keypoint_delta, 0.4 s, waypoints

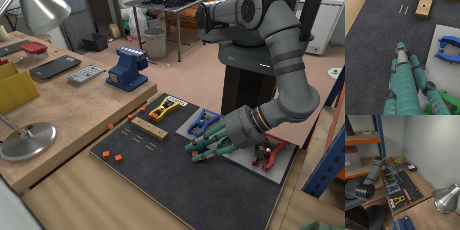R 34 492 404, -76 64 10, -20 -38 90, 30. Base. Camera 529, -4 65 76, 100 7 0

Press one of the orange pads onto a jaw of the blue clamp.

R500490500 B500500500
